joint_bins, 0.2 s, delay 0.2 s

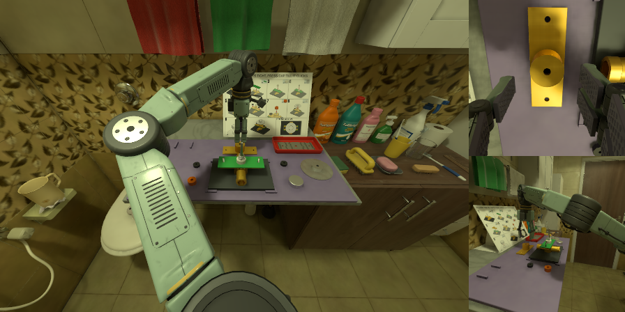R joints -45 112 80 80 70 103 48, 779 22 102, 0 0 -100, -100 -7 0, 63. Torso joints 606. Base. Camera 241 6 440, 76 6 -65, 7 -100 0

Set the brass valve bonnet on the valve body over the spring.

125 122 132 137 132 121 125 135 128 128 128 128
